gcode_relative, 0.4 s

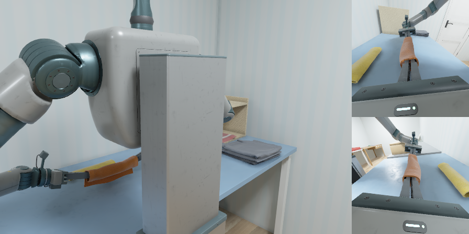R 413 -203 91, -7 97 -25, 97 1 -25, 5. L 413 8 92, -8 -96 -25, -97 1 24, 5. Base. Camera -522 437 563, 69 -69 -22, -71 -71 1

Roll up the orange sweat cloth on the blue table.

T1 G91 G1 X10.8 Y-1.0 Z-18.9 A0.3 B-0.4 C0.1 S4.4
T2 G91 G1 X10.7 Y-1.3 Z-19.0 A-0.6 B0.3 C0.0 S4.6
